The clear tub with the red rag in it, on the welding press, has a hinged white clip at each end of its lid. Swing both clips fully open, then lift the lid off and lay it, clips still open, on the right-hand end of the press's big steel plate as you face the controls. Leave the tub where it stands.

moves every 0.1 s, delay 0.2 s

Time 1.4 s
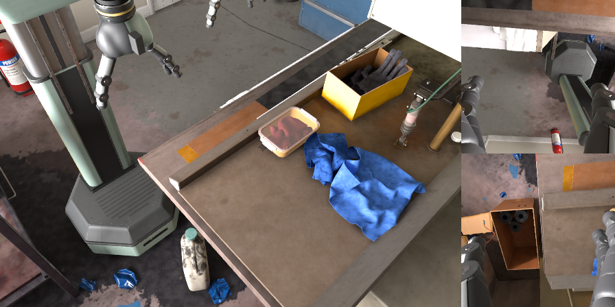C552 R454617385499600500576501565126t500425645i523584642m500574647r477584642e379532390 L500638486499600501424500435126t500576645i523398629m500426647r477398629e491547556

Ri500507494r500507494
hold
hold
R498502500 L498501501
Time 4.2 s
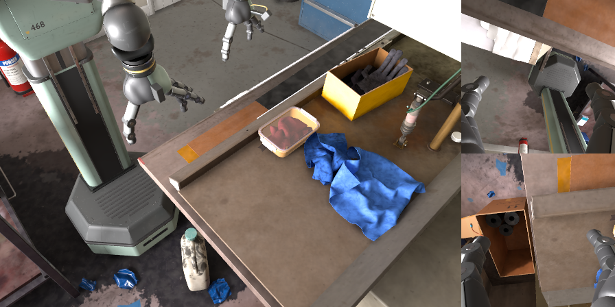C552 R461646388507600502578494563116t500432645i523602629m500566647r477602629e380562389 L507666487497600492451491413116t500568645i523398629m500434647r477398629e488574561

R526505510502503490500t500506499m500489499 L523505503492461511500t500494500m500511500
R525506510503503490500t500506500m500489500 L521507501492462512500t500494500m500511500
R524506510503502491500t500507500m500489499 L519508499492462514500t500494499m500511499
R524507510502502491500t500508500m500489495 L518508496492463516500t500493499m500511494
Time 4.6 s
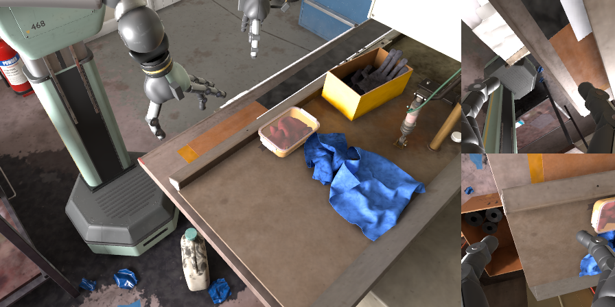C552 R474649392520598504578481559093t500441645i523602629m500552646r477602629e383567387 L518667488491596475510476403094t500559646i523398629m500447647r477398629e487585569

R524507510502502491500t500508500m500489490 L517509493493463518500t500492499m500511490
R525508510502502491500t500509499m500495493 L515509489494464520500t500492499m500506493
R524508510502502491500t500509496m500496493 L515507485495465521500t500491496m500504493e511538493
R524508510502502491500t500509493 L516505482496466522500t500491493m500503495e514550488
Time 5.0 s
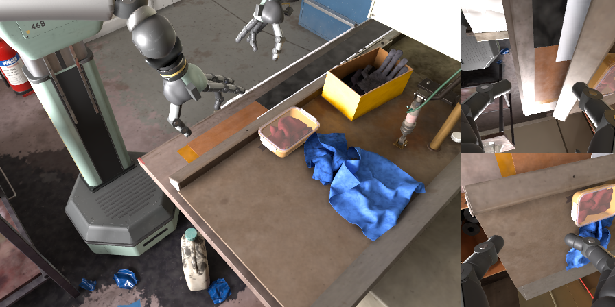C552 R485652397533594506577470556071t500449645i523602629m500537639r477602629e386573386 L526671485486590459565477428071t500551645i523398629m500462639r477398629e488596573

R523509509502502491500t500509490m500498497 L514502479497468523500t500491491e517555480
R522510509502502491500t500505493 L512499476499471523500e515544474
R521511509502502492500t500504494 L512496470501472523500t500496494e517534466
R521511509502502492500t500502496 L514493465502471524500t500497496e519524461
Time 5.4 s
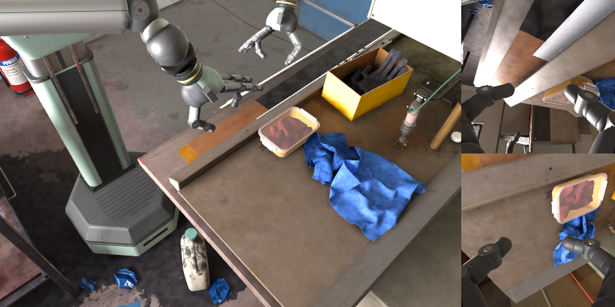C552 R497656401545589508574458553056t500461638i523602629m500535634r477602629e389579385 L534673476480581446595503469056t500540638i523398629m500466634r477398629e493614568

R521511509502502492500t500501503i500499501m500495499r500499501 L515494464504471524500t500500502i500501501m500504499r500501501e518511460
R522513509502503492500t500496504i500501500m500500499r500501500 L518494464505470523500t500503503i500499500m500499500r500499500e517502461
R522514509501502491500t500500499m500501500 L521490464506469522500t500500499e516495460
R522515510501502491500 L525487465508468521500m500498501e516486456
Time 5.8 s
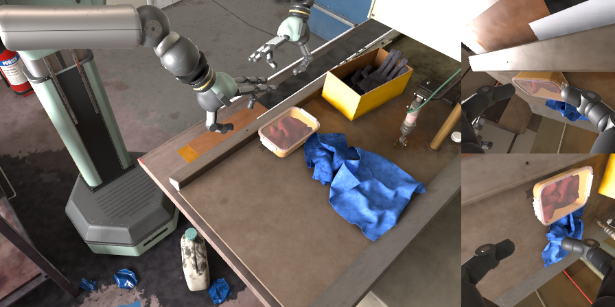C552 R507661404555583509570449549051t500464635i523602630m500532634r477602630e393586386 L540671461476576440592538512051t500536634i523398630m500468633r477398630e501624553

R519513509502502492500 L527484471509471517500e513480456
R515511507502502494500 L526483478508476513500e510475460
R508507504501501496500e507509506 L517486488505483508500e505481474
R502502502e504502504 L507491496
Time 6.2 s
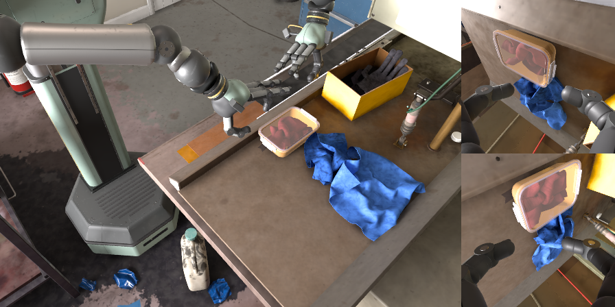C552 R517668408564576509566440546052t500464633i523603629m500534634r477603629e398594387 L552666447480578440563557553053t500536633i523398630m500466634r477398630e507619536

hold
hold
hold
hold
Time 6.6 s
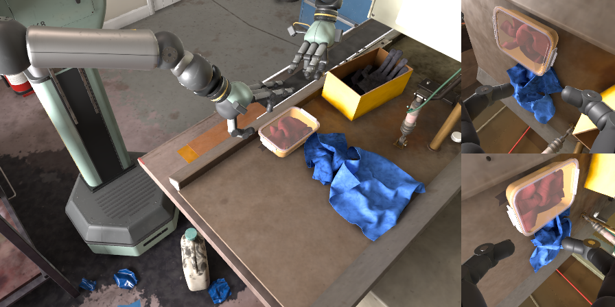C552 R519669409566575508564438545052t500464632i523603629m500534634r477603629e399596388 L556664445483578440554558561053t500536632i523398630m500466634r477398630e508614530

hold
R497498499 L496498499
L495498500
hold
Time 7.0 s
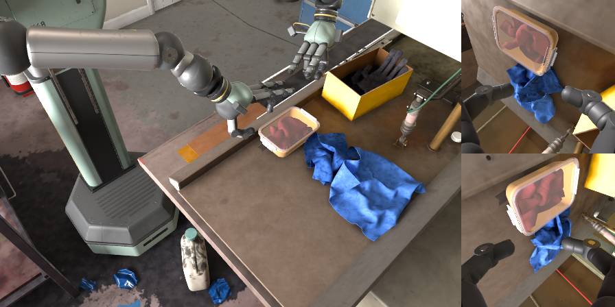C552 R519669408566575509564438545052t500464632i523603629m500534634r477603629e399596388 L556664445483578440555558561053t500536632i523398630m500466634r477398630e508614530

hold
hold
R503514496499500497500
R508529492499501494500
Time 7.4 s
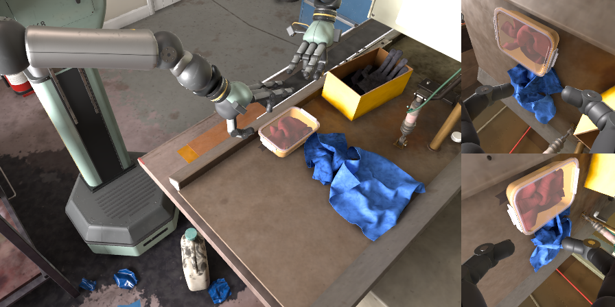C552 R519669408566575508564438545052t500464632i523603629m500534634r477603629e399596388 L555664445483578440555558561053t500536632i523398630m500466634r477398630e508614531

R511538492498502493500
R512538495497503492500
R510534502495505492500
R508525506494507494500e513521517
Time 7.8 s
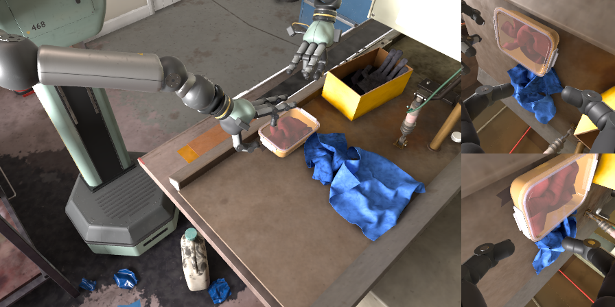C552 R523681405571570506560435546052t500464632i523603629m500534634r477603629e400605388 L555664445483579440555558561053t500536632i523398630m500466634r477398630e508614531

R508513511496505496500
R509503510498502498500
R508500508
R506500507 L498499499
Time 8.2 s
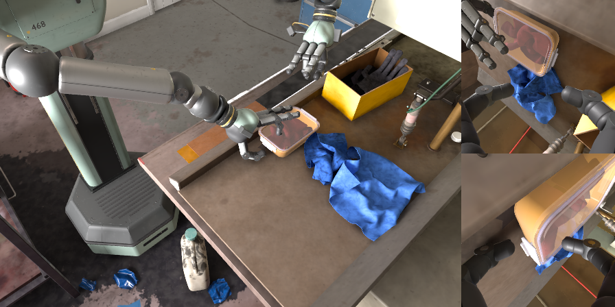C552 R528691408576564496559433546052t500464632i523603629m500534634r477603629e404614393 L555664445483578440555558561053t500536632i523398630m500466634r477398630e508614531

R503500504
hold
R498499501t500499500
hold
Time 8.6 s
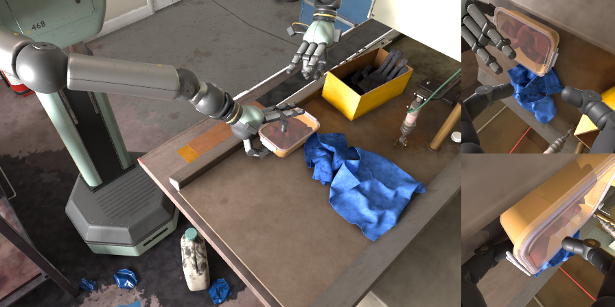C552 R531691410576564496559433546052t500465632i523603629m500534634r477603629e406615397 L555664445483578440555558561053t500536632i523398630m500466634r477398630e508614530

Rt500501498m500498498
R498498500501500499500t500504497m500495497
R498497499501500498500t500504497
R498496499502501498500m500496498
R498496500502500498500t500502499m500496499
R498496500501500498500t500502500m500495500
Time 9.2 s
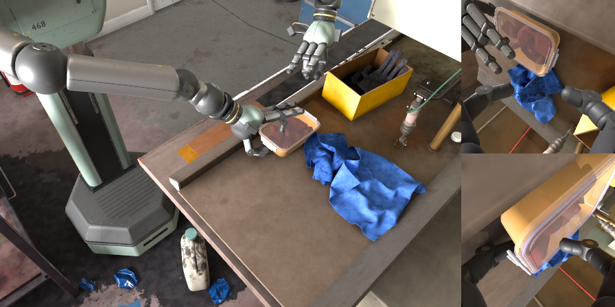C552 R531690410577564496558432546046t500467630i523603629m500530631r477603629e406615396 L555664445483578440555558561053t500536632i523398630m500466634r477398630e508614531

R497498499501500498500t500497502m500495500
Rm500495500
R498499500m500495500
Rm500495500
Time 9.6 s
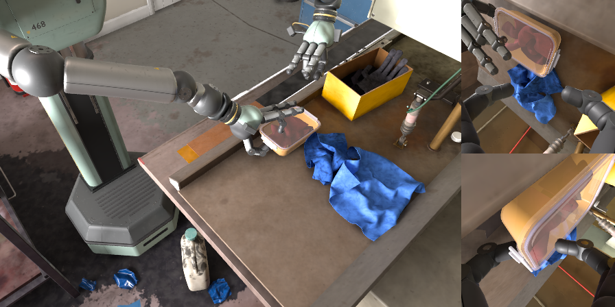C552 R531690410579562497556430544039t500468629i523603629m500525631r477603629e405616394 L555664445483578440555558561053t500536632i523398630m500466634r477398630e508614531

Rm500495500
Rt500504499i500498501m500495498r500498501
Ri500497503r500497503
Rt500504497i500495504m500495497r500495504
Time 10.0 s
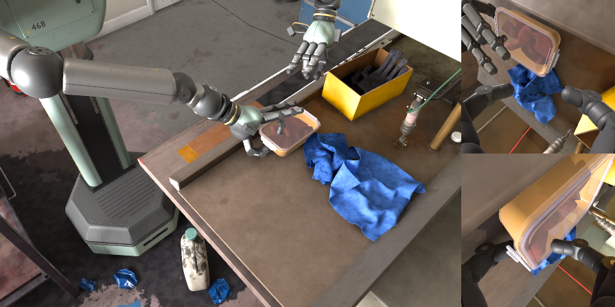C552 R531689410579561498556430544037t500466630i523603629m500521631r477603629e405616394 L555664445483578440555558561053t500536632i523398630m500466634r477398630e508614531

Rm500495498
Rt500503498
R498500500i500497502m500494498r500497502
Rt500504499i500497502m500493498r500497502
Ri500497502m500492497r500497502
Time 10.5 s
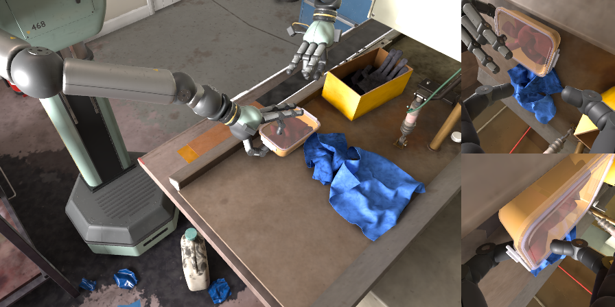C552 R531689410579561498556429543036t500467629i523596634m500521630r477596634e405616394 L555664445483578440555558561053t500536632i523398630m500466634r477398630e508614531

R498501500
Rt500505498i500497502m500490496r500497502
hold
Rt500506498i500497502m500489495r500497502
hold
Rt500507497i500497502m500487494r500497502
hold
Rt500508497i500497502m500486494r500497502
hold
Rt500509497i500497502r500497502
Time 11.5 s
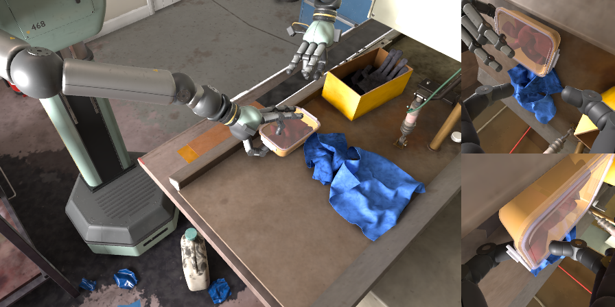C552 R531689410579561498556429543033t500468629i523589639m500518628r477589639e405616394 L555664445483578440555558561053t500536632i523398630m500466634r477398630e508614530

Rt500510496i500497502m500487496r500497502
hold
Rt500511495i500498501m500486495r500498501
Ri500498501m500485495r500498501
Rt500512495i500497501r500497501
Ri500497501m500484494r500497501
hold
Rt500513494i500498501m500483494r500498501
hold
Rt500514493i500498502m500482493r500498502
hold
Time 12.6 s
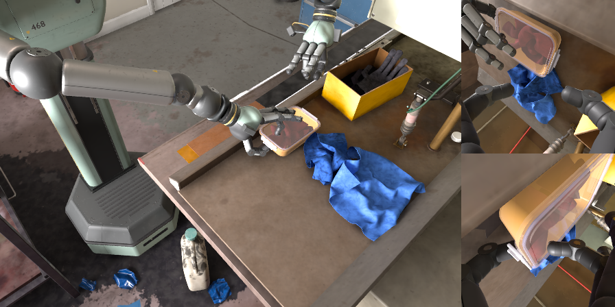C552 R531689410580561498555429543031t500469630i523581643m500517627r477581643e404616394 L555664445483578440555558561053t500536632i523398630m500466634r477398630e508614530

Rt500514492i500497501r500497501
R498503501498500502500
R498504501496500504500
R498505501495500507500
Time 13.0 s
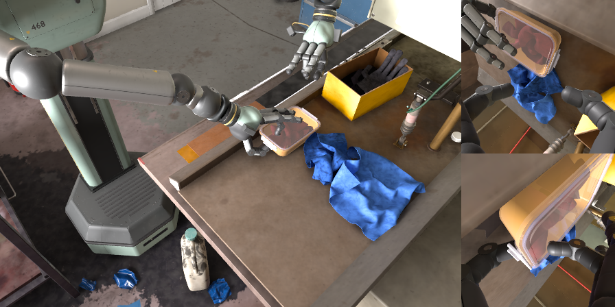C552 R531689410580561498555429543031t500469629i523579645m500518627r477579645e404616394 L555664445483578440555558561053t500536632i523398630m500466634r477398630e508614530

R497506500494500508500
R497507500493499508500i500500501m500483496r500500501
R496507500493499508500
R495507500493499509500
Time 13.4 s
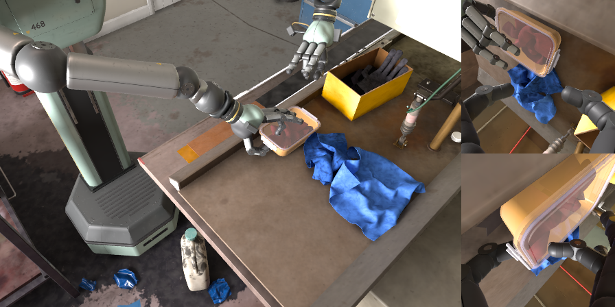C552 R531690410576565495560434546031t500469630i523578644m500518625r477578644e406615397 L555664445483578440555558561053t500536632i523398630m500466634r477398630e508614530

R495506500493499509500t500515491m500483499
R495506500493499507500e509504517
hold
hold
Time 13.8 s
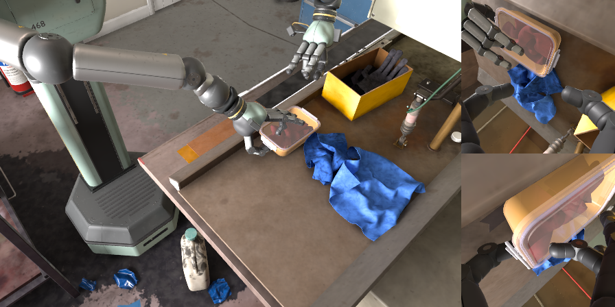C552 R531690410570570491565441549034t500468631i523578645m500520624r477578645e409613402 L555664445483578440555558561053t500536632i523398630m500466634r477398630e508614530

hold
hold
hold
R497507501496500505500
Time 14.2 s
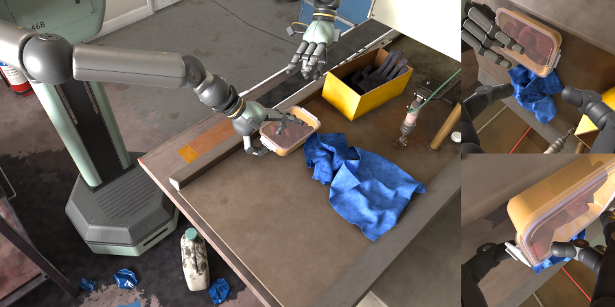C552 R530690409570571490565443550036t500468630i523578645m500521626r477578645e409614402 L555663445483578440555558561053t500536632i523398630m500466634r477398630e508614530

R497507501494500507500
R497506501493499508500
R496508500494500508500t500508497m500482493
R497507500495500507500t500503500i500501499m500485496r500501499e508514521
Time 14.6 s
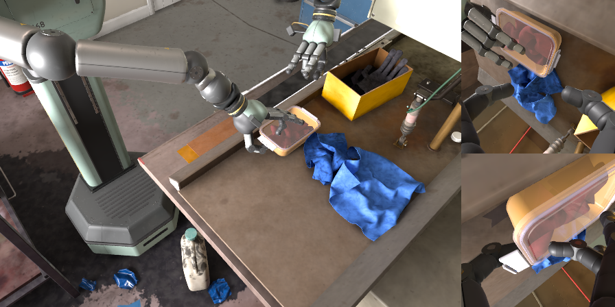C552 R530689410567573488567447552025t500476626i523578645m500518626r477578645e410613404 L555663445483578440555558561053t500536632i523398630m500466634r477398630e508614530

R496508500496500506500t500500501i500504498m500489498r500504498e504521515
R495509499t500506498i500505497m500486497r500505497e504517511
Ri500505497m500485497r500505497
R495509499t500508497m500484496
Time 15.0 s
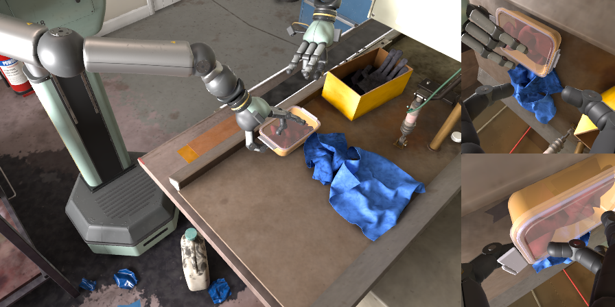C552 R530689410562577484570454554025t500474628i523580644m500517626r477580644e413616409 L555663445483578440555558561053t500536632i523398630m500466634r477398630e508614530

Rt500508497m500483496
Rm500482495
Rt500509497i500500501m500481495r500500501
R496506499
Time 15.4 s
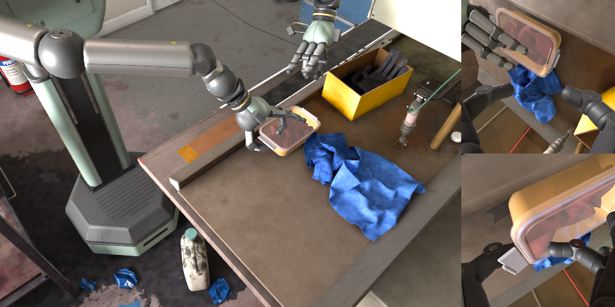C552 R530689410562577484570454554025t500475628i523584642m500518626r477584642e413617410 L555663445483578440555558561053t500536632i523398630m500466634r477398630e508614530

R497504500499500501500t500510496i500498501m500479494r500498501
R498502500t500510495m500478492
R499500500499500500500t500512494m500478491
R499500500t500513494i500498501m500480493r500498501
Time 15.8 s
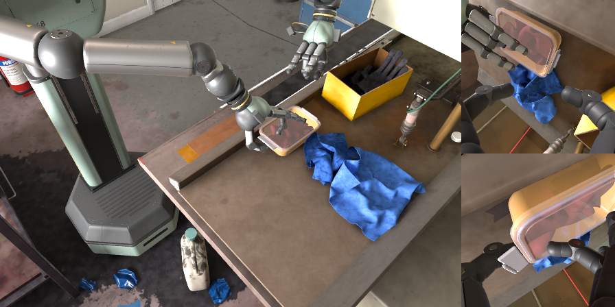C552 R530688410562577484570454554023t500475628i523583643m500516626r477583643e413617409 L555664445483578440555558561053t500536632i523398630m500466634r477398630e508614530

R498500500t500515493i500497501m500483495r500497501
hold
Rt500516492i500497501m500488500r500497501
Rt500516491
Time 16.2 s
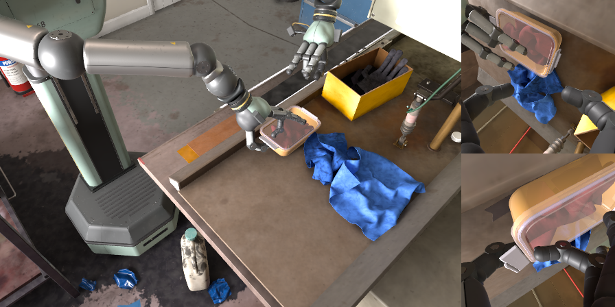C552 R531688409562577484570454554007t500477629i523580644m500502619r477580644e413617409 L555664445483578440555558561053t500536632i523398630m500466634r477398630e508614530

Rt500517490m500491503
Rt500516490m500494505
R498500500t500508494i500507497m500504510r500507497
R499499499t500494500i500516491m500520514r500516491
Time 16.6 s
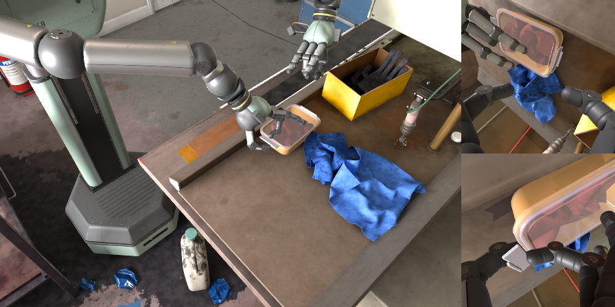C552 R531688410562577484571454554000t500480630i523578644m500496616r477578644e413617409 L555663445483578440555558561053t500536632i523398630m500466634r477398630e508614531

Rt500485502i500519488m500534517r500519488
R498499500t500484501i500516489m500534516r500516489
Ri500511492m500535510r500511492
R498499500t500495500
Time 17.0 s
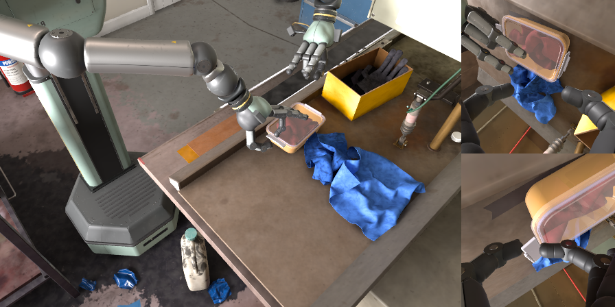C552 R531688409562577484570455554027t500472632i523594635m500516629r477594635e413616410 L555664445483578440555558561053t500536632i523398630m500466634r477398630e508614530

Rm500506501
R497497500m500496499
Rm500494499
R498498500
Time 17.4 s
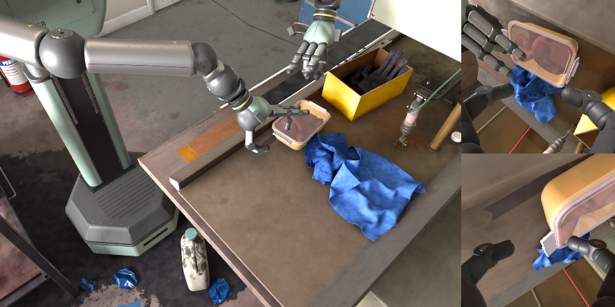C552 R531688409562577484571455555058t500464632i523603629m500540635r477603629e413616410 L555664445483578440555558561053t500536632i523398630m500466634r477398630e508614531

hold
Rm500499500
hold
R497499500
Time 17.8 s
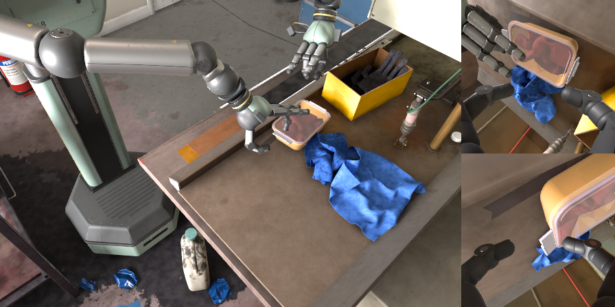C552 R531688409562577484570455555053t500464632i523603629m500535634r477603629e413616410 L555664445483578440555558561053t500536632i523398630m500466634r477398630e508614531

R496499501
hold
R497498501
hold
hold
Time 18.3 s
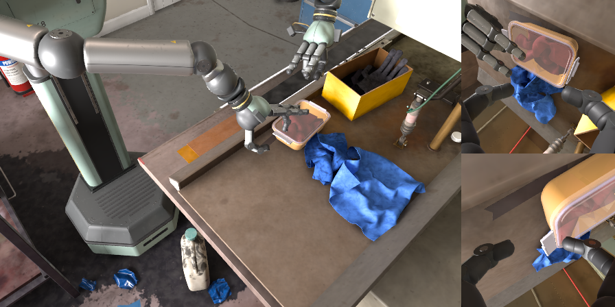C552 R531688410562577483571455555053t500464632i523603629m500535634r477603629e413616409 L555664445483578440555558561053t500536632i523398630m500466634r477398630e508614531

R499499501501499500500
R503499502502496498500
R508499504503494496500
R510499503504493495500
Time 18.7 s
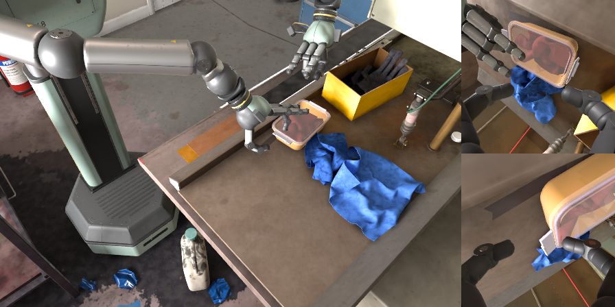C552 R531688410562577484570455555053t500464632i523603629m500535634r477603629e413616409 L555664445483578440555558561053t500536632i523398630m500466634r477398630e508614531

R508497503505493495500
R501490499504496496500
R494483495502498497500
R488478491
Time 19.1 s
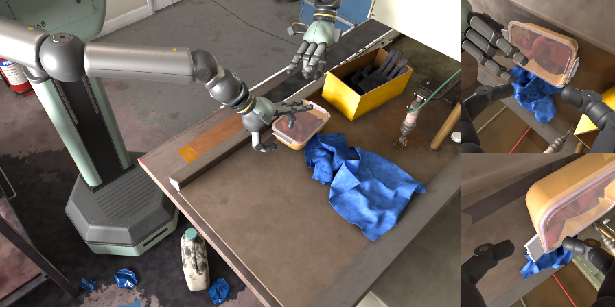C552 R535688411568574495562447558053t500464632i523603629m500535634r477603629e412619409 L555664445483578440555558561053t500536632i523398630m500466634r477398630e508614531

R485476490501500499500
R483476491
R481478493
R479478494
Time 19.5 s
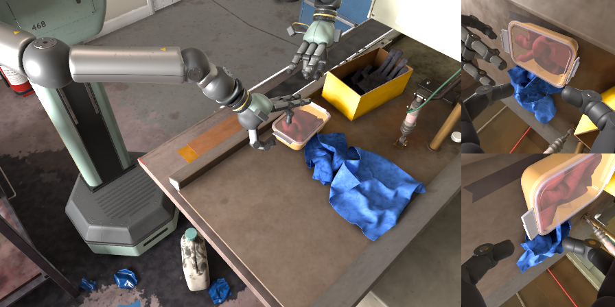C552 R532679408570572497559444558053t500464632i523603629m500535634r477603629e408614399 L555664445483578440555558561053t500536632i523398630m500466634r477398630e508614531

R476479495e486485480
R473479496
R470480497
R467480497
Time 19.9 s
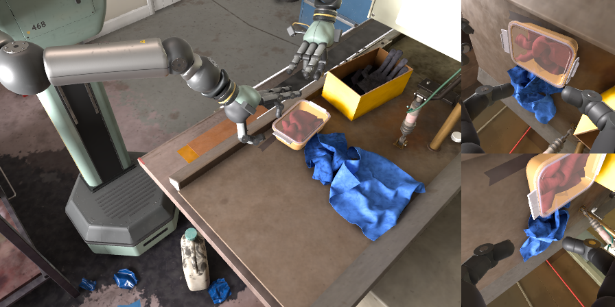C552 R525671406570571497559444558053t500464632i523603629m500535634r477603629e401609388 L555664445483578440555558561053t500536632i523398630m500466634r477398630e508614531

R465480498
R462481499
R459482501
R457482501
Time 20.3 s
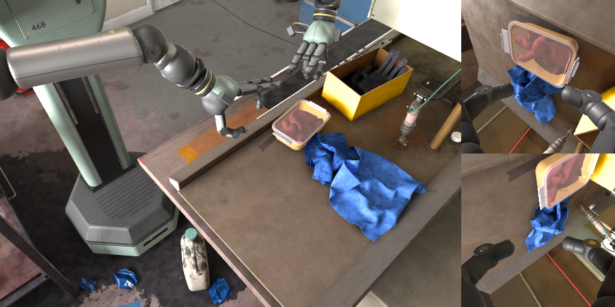C552 R511662404570571497559444558053t500464632i523603629m500535634r477603629e391604378 L555664445483578440555558561053t500536632i523398630m500466634r477398630e508614531

R454482502e471487482 L498500501500499500500
R451483503 L501505505499497500500
R451484503 L504511509497495500500e497504515
R456487503 L505514512496494500500e496503521
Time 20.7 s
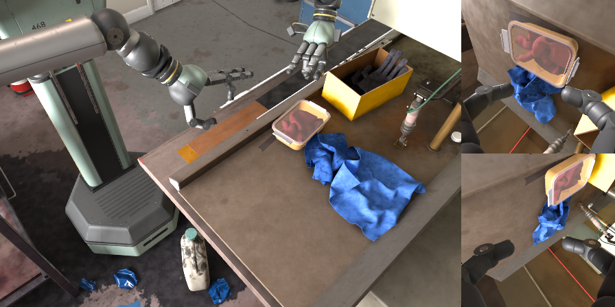C552 R493655405570571497559444558053t500464632i523603629m500535634r477603629e378599369 L555664445483578440554558561053t500536632i523398630m500466634r477398630e508614531

R465490503 L505513511496495501500e496501517
R480494502 L502508507497497501500e498502508
hold
hold
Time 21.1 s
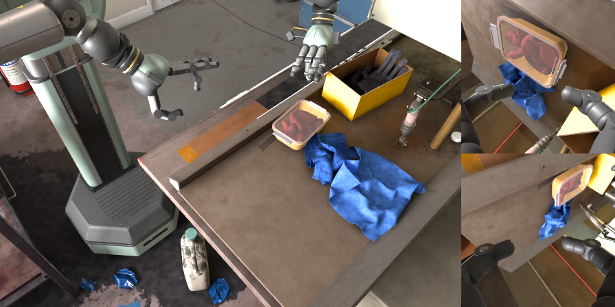C552 R476649406570571497559444558053t500464632i523603629m500535634r477603629e365596363 L557669449487576436550561562053t500536632i523398630m500466634r477398630e506615539

R498502500
hold
hold
hold
